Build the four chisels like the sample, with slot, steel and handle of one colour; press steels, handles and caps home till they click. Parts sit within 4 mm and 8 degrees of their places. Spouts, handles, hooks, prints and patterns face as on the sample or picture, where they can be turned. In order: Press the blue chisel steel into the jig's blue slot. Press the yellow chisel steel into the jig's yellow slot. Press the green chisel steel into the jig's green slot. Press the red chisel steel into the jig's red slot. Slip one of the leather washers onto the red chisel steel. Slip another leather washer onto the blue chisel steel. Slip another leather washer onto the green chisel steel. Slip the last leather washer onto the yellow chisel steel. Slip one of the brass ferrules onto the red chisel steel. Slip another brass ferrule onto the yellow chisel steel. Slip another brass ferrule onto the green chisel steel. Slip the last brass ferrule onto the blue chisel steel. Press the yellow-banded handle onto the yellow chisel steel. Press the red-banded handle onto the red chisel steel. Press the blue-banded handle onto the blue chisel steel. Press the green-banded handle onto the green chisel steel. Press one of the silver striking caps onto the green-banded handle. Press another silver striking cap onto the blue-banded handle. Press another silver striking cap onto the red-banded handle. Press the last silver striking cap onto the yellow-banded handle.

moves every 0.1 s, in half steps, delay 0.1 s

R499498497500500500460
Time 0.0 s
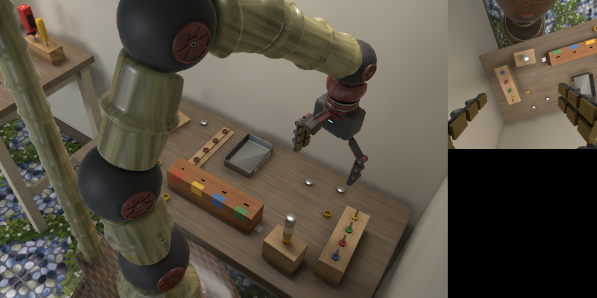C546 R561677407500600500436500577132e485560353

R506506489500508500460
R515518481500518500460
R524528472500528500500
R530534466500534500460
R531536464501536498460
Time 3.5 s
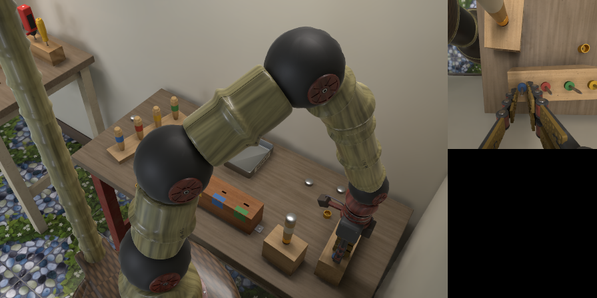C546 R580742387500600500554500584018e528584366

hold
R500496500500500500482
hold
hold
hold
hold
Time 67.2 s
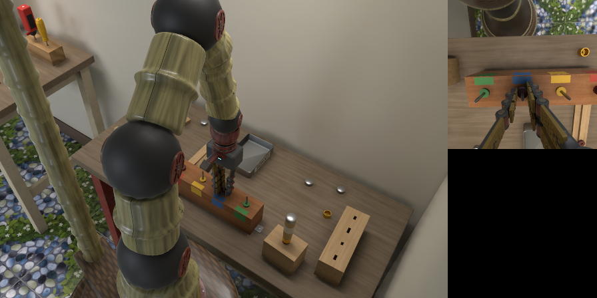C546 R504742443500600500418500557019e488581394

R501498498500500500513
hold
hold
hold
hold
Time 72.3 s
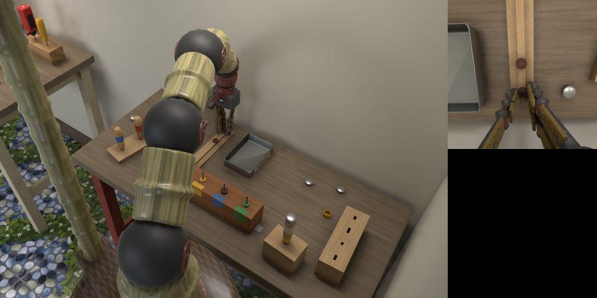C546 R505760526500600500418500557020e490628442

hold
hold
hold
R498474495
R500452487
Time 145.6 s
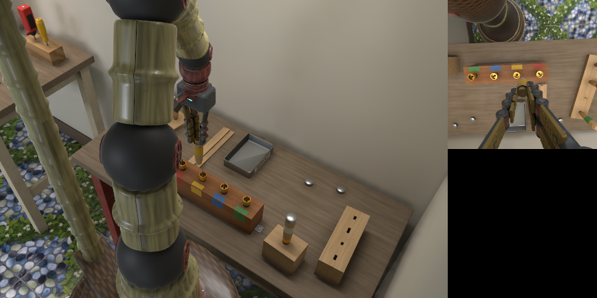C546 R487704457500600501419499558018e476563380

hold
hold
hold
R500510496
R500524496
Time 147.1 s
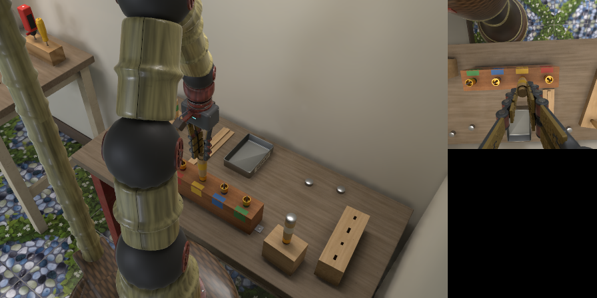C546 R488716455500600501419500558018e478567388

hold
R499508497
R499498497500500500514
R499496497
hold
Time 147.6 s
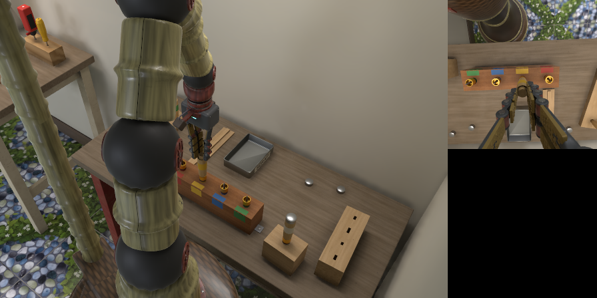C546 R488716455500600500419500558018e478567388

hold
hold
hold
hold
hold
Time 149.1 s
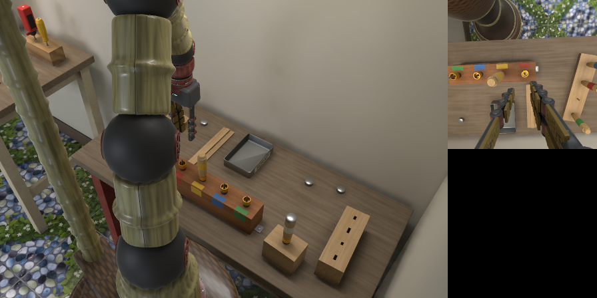C546 R471710473501600500419501558032e471569395

R429522568
R429522571
R429524571
R428524573
R428524573
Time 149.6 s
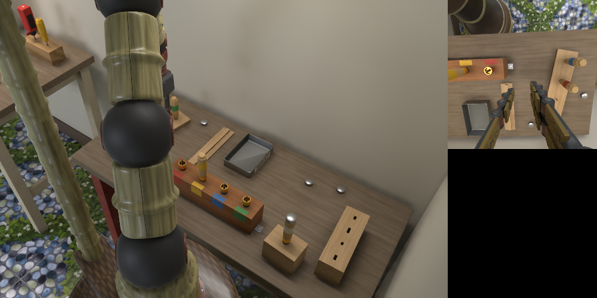C546 R452717493501600500419501558032e462581412

R428524573
R429524571
R432522570
R438520564
R451516548
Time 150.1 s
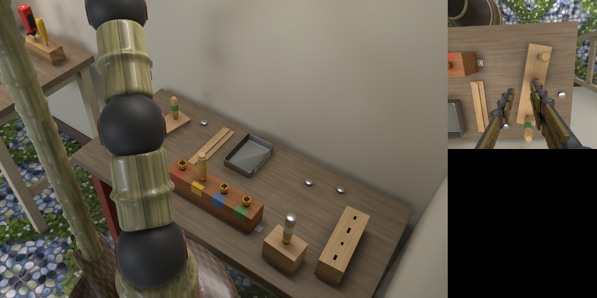C546 R433724512501600499419501558032e452596426

R469508531
R485500515
hold
hold
hold
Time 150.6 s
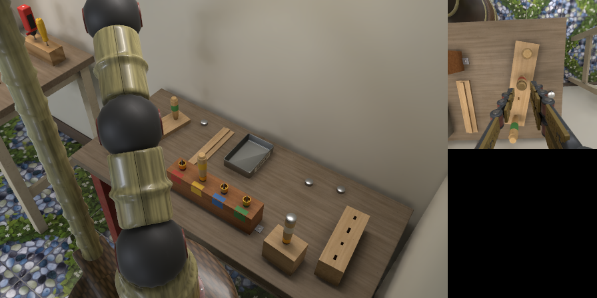C546 R429726517500600500419500558032e450600429

R502514496
R502530496
R502536496
R502530496
R500522496
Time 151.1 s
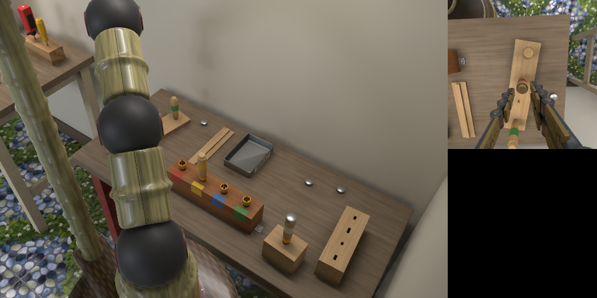C546 R429733517500600500419500558032e450603432

R500512496
hold
R500498496
R499496497500500500468
hold
hold
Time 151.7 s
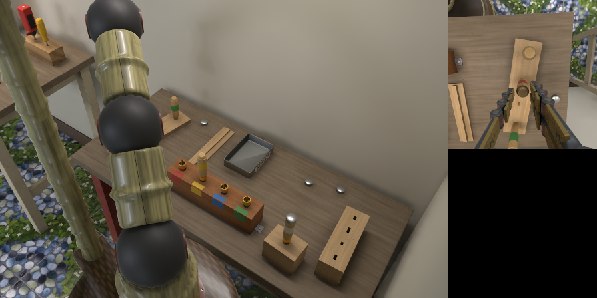C546 R429735517500600500419500558032e450604432

hold
hold
hold
hold
hold
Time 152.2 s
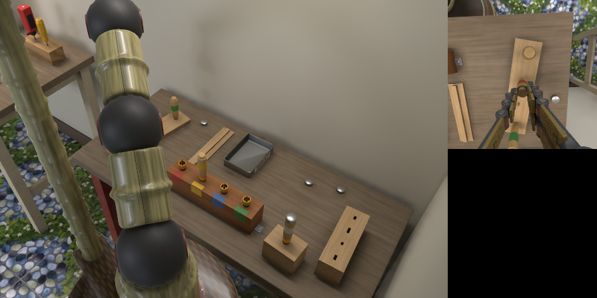C546 R429735517500600500419500558019e450604432

hold
hold
hold
hold
R500476496
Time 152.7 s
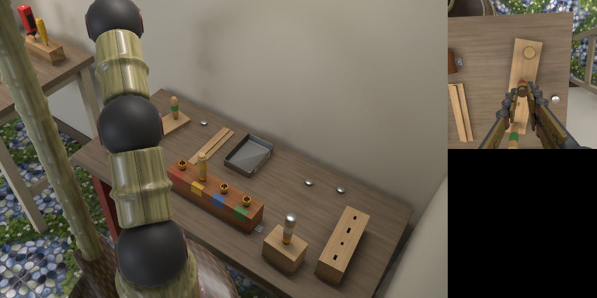C546 R429735517500600500419500558018e450604432

R500454496
R502430496
R505424491
R522428473
R541442450
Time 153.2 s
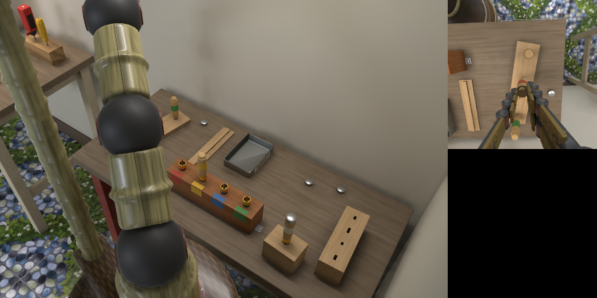C546 R431720514500600501419500558018e452595426

R556458430
R560466423
R562474420
R563474423
R564476421
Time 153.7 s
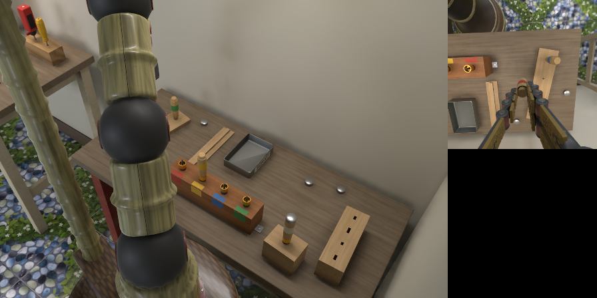C546 R447712495500600501419499558018e461580410

R564476421
R564476421
R564476421
R562474424
R556476430
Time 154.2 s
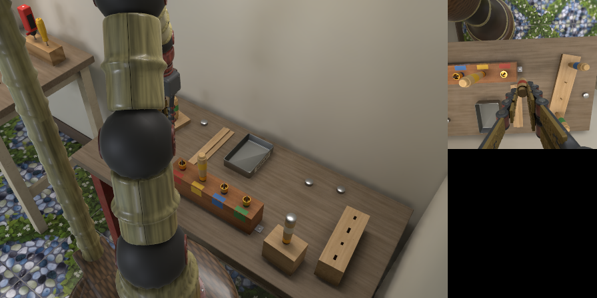C546 R465706475499600501419499558018e468569393

R543482446
R526488464
R512494482
hold
hold
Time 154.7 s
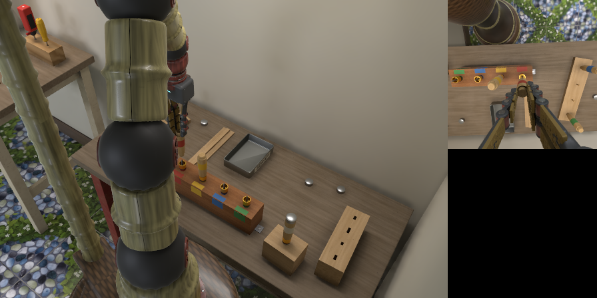C546 R471704466500600500419500558018e471566386

hold
R501510498e500504521
R501524498e502508530
R501526498
R499522497
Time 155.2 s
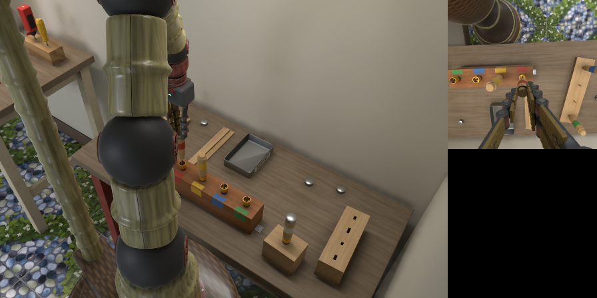C546 R471708467500600500419500558018e471567390

R500520496
R498522495
R500526496
R500528496
R500526496
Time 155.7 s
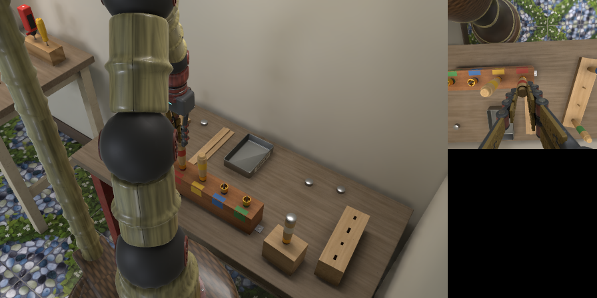C546 R471716467500600500419500558018e471570395

R499520493
R499520493
R499520493
hold
hold
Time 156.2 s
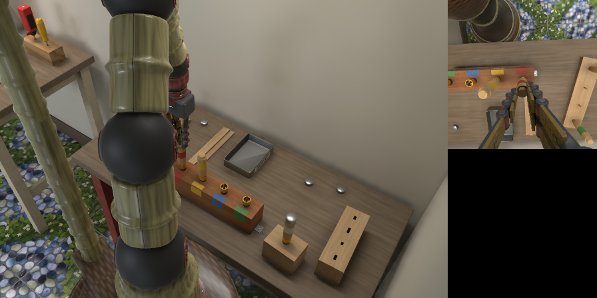C546 R471716467500600501419500558018e471570395

R500508496
R499500497499500502514
R499496497
hold
hold
hold
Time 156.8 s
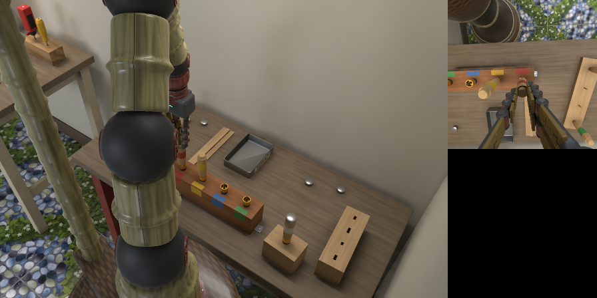C546 R471716467500600500419500558019e471570395

hold
hold
hold
R500492496
R499474497
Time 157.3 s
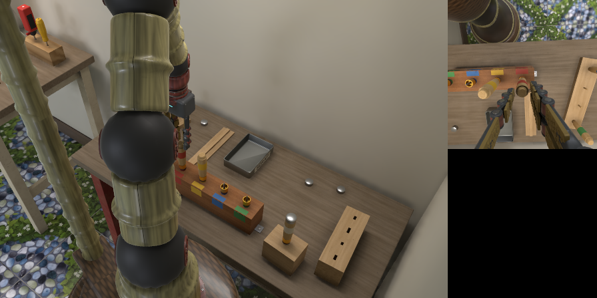C546 R471716467500600500419500558032e471570395

R495456502
R474452513
R452462529
R429490543
R417516553
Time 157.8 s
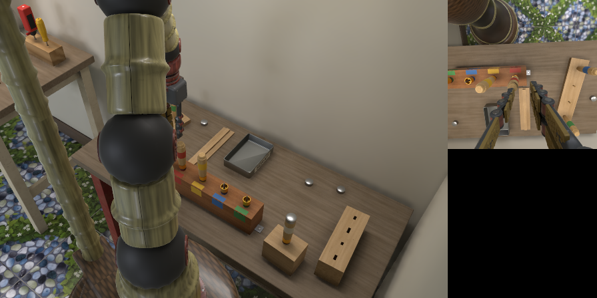C546 R462707473500600500419500558032e467569394

R410530556
R411532554
R412532552
R412530552
R412530552
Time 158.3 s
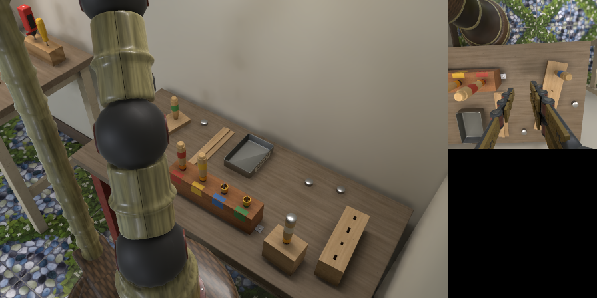C546 R438717488500600499419501558032e456579409

R412532552
R414532553502500501500
R419530549
R437522536
R460512524
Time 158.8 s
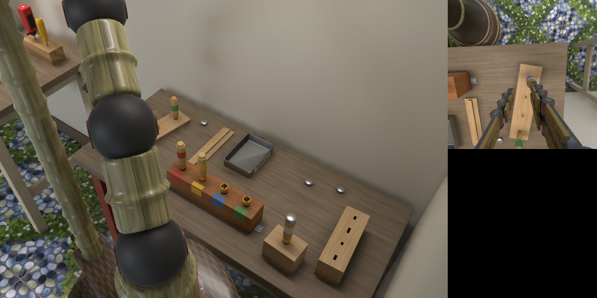C546 R417725502501600499419501558032e444593421

R481502510
hold
hold
hold
R501514498
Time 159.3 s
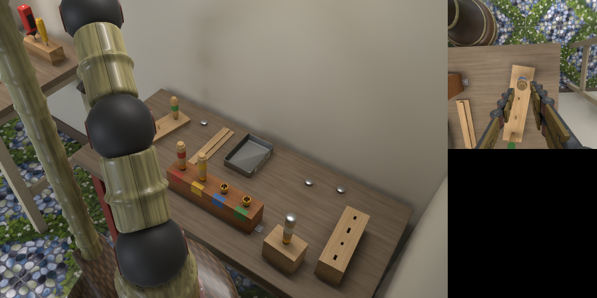C546 R414726503500600500419500558032e443594422

R501530498
R502536496
R502530496
R503522495
R502512496
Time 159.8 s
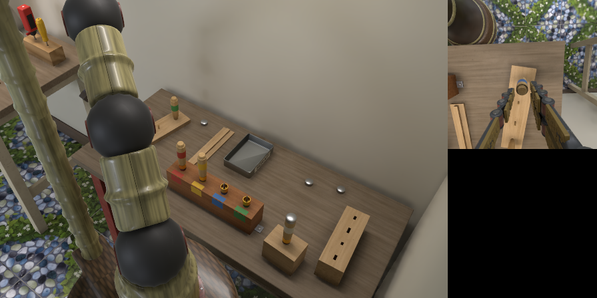C546 R415735503500600500419500558032e442599425

R500502496
R499498497
R499496497
R499496497500500500468
hold
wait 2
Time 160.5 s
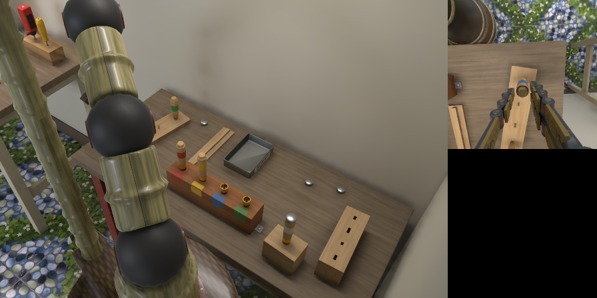C546 R415735503500600500419500558032e442599426

hold
hold
hold
hold
hold
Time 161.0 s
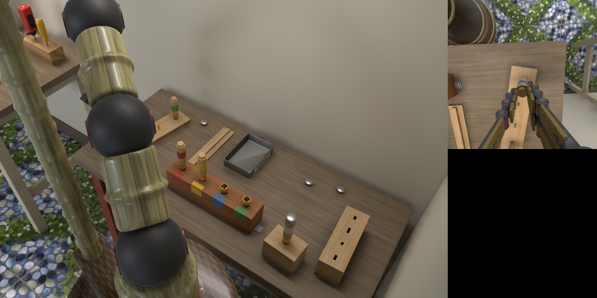C546 R415735503500600500419500558019e442599426

hold
hold
hold
R501474498
R501448498
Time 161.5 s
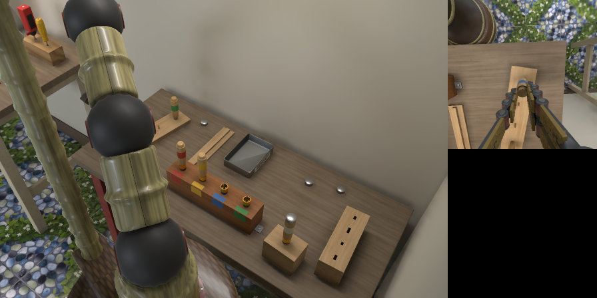C546 R415735503500600500419500558018e442598425

R502416496
R504400493
R517392486
R534400475
R552412462
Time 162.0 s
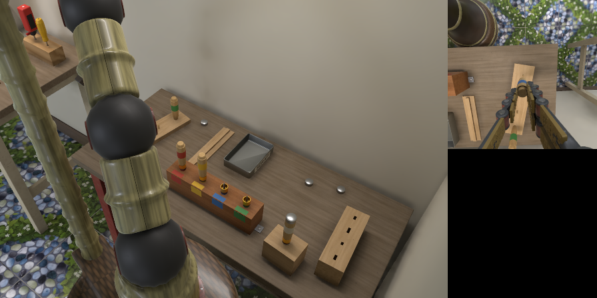C546 R417712501500600501419499558018e447585414

R564422453
R575436445
R581448444
R584458441
R585462439
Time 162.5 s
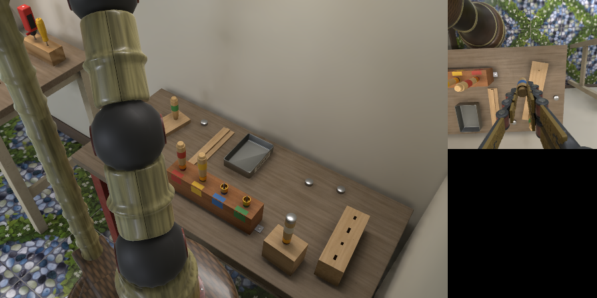C546 R436695489499600501419499558018e459571398

R586466438
R588466439
R588466439
R588466439
R588468439
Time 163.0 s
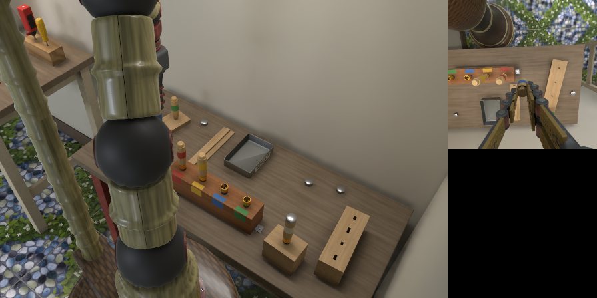C546 R460686473499600501419499558018e468562380

R589470437
R591478438
R592484436
R592496436
R589510437
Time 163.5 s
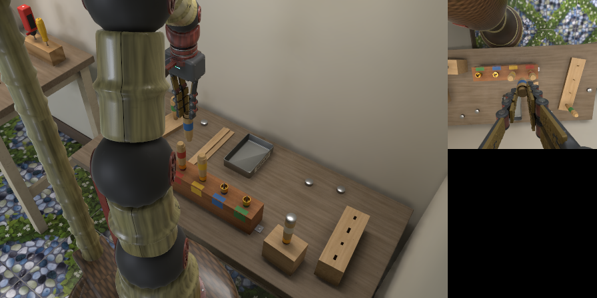C546 R484681457499600501419499558018e474558365

R584532441
R574554447
R555574462
R535584474
R518572485
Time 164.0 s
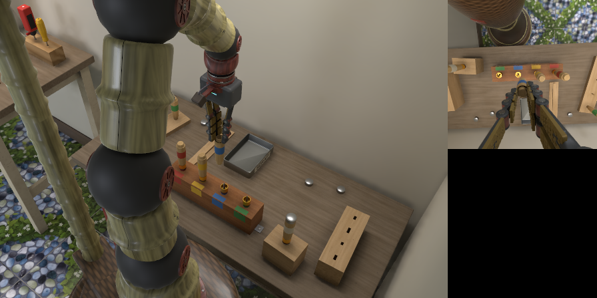C546 R503694444499600500419499558018e479560368

R507550492
R501524494
hold
R500496496502500501500
hold
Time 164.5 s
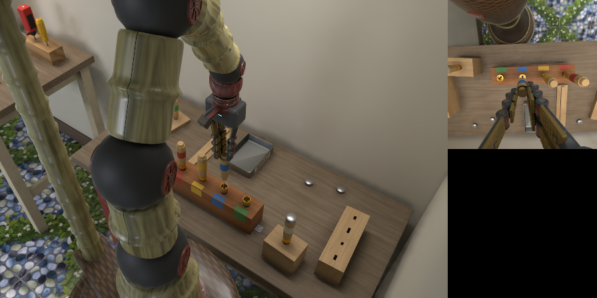C546 R504704443500600500419500558018e480562371

hold
hold
hold
R499512497
R499526497
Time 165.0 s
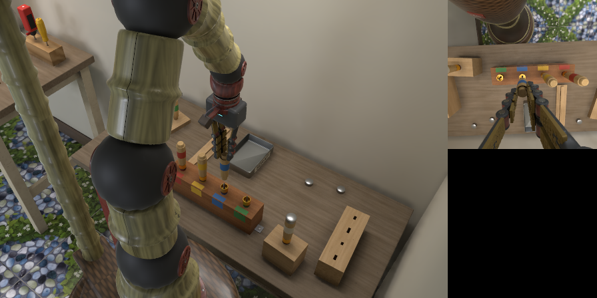C546 R504704443500600500419499558018e480562372

R499528497
R499520497
R500520496
R500524496
R500528496
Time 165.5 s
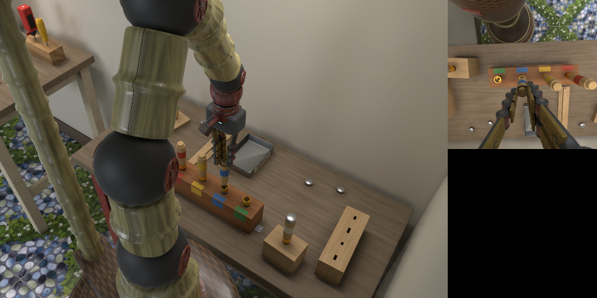C546 R504711443500600500419500558018e482565377

R497528496
R498526495
R498520495
R498520492
hold
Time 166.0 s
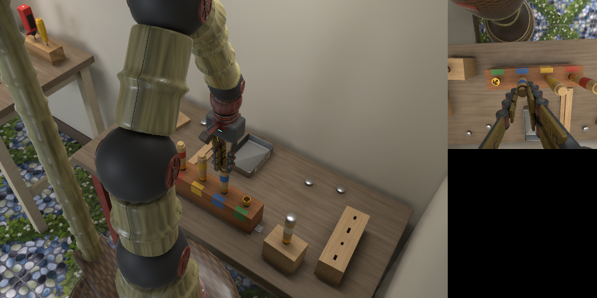C546 R504716443500600501419500558018e483566380

R498520495
hold
R498518495
R500508496
R499500497500500500514
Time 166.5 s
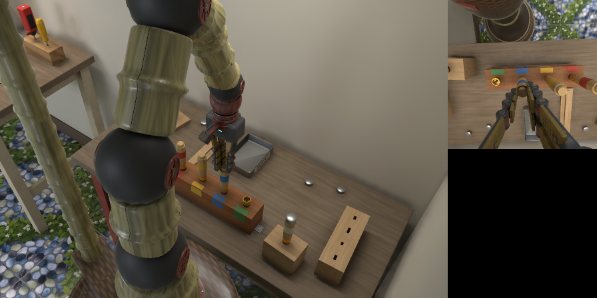C546 R504716443500600501419500558018e483566380

R499498497
R499496497500500500500
hold
hold
hold
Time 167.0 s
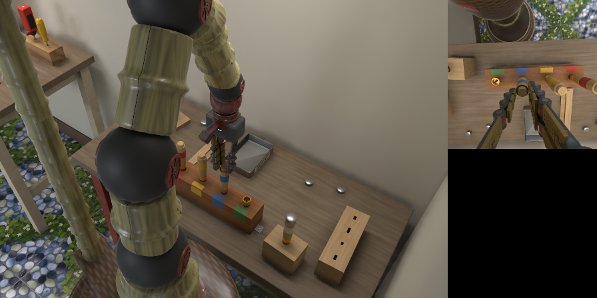C546 R504716444500600500419500558033e483566380

R500494496
R500478496
R499460502
R490458522
R479470543
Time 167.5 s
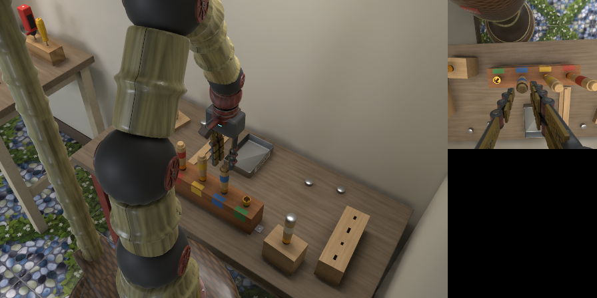C546 R503710445500600501419500558032e482564377

R467488569
R460498590
R456506597
R455508594
R456508592
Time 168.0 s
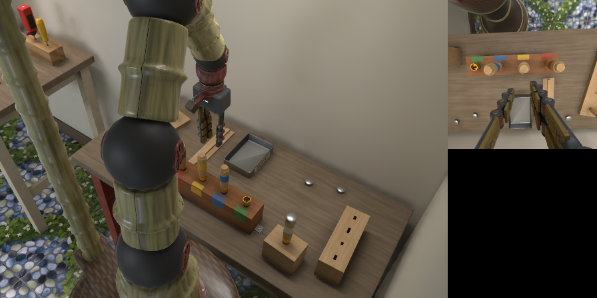C546 R493710469500600499419501558032e479570392

R456506592
R455506594
R455508594
R455508596
R455506596
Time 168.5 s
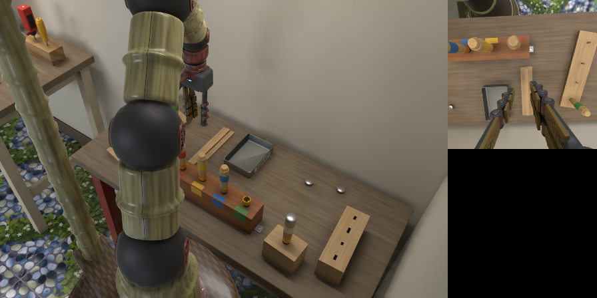C546 R482713492500600499419501558032e476578407

R457506595
R457506595
R456508592
R455508594
R457508595
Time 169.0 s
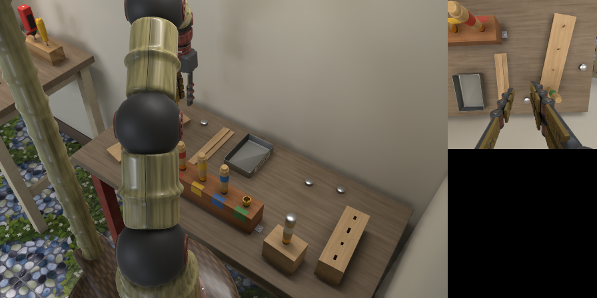C546 R469716521500600499419501558032e470596428

R456510592
R459520587
R465532577
R478536549
R490532522
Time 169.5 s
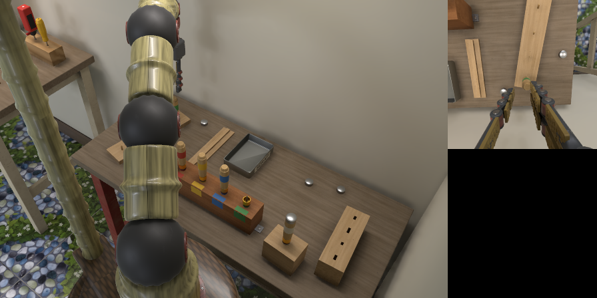C546 R459723543500600499419501558032e465618443

R498516504
hold
hold
hold
R499514497
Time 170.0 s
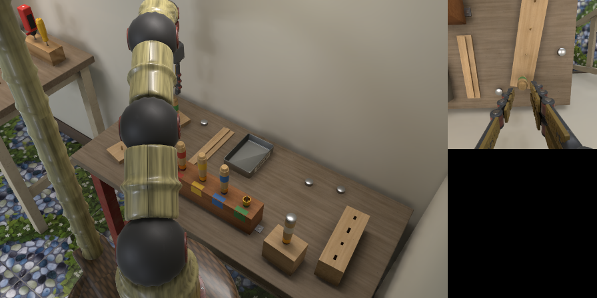C546 R459726544500600500419500558032e465620444

R499528497
R500536496
R500530496
R500520496
R500512496
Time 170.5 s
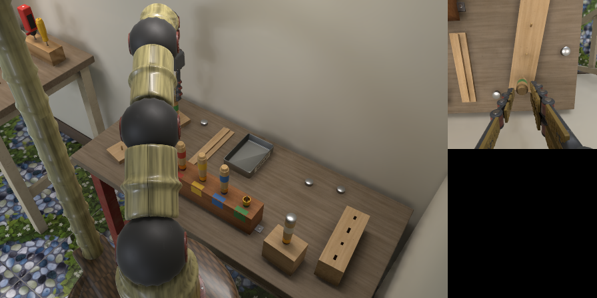C546 R459734544500600500419500558032e465624446

hold
hold
R500496496
R500496496500500500468
hold
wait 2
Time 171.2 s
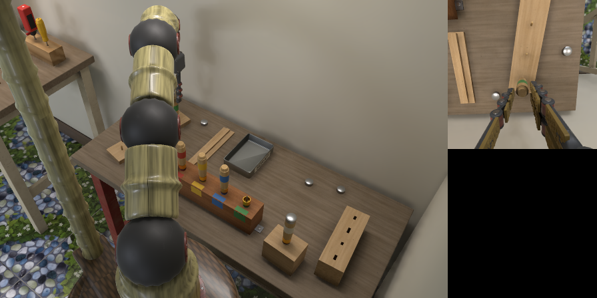C546 R459735544500600500419500558030e465624446

hold
hold
hold
hold
hold
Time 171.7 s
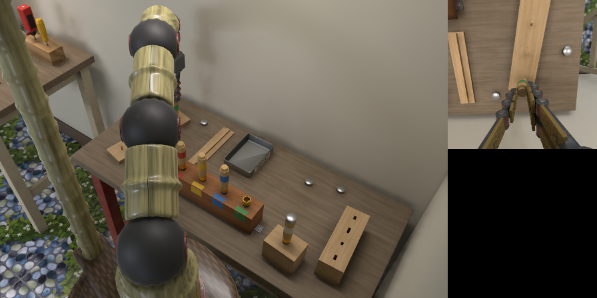C546 R459735544500600500419500558019e465624446

hold
hold
hold
R500472496
R500446496
R500412496
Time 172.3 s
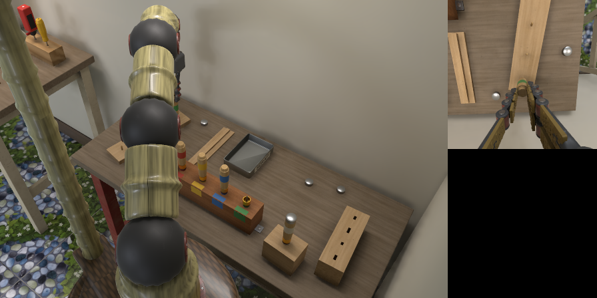C546 R459732544500600500419500558018e465621445

R504400489
R517404464
R534424434
R547444414
R552460405
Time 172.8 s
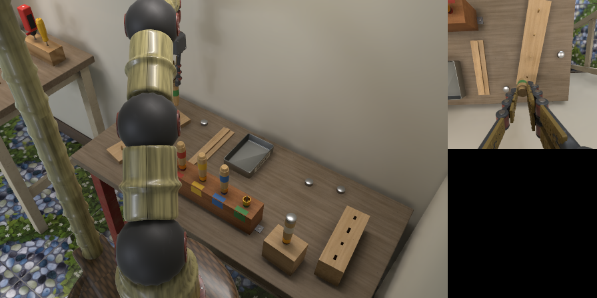C546 R463712537500600501419499558018e467606436

R552470401
R552470401
R552470401
R554470402
R552470401
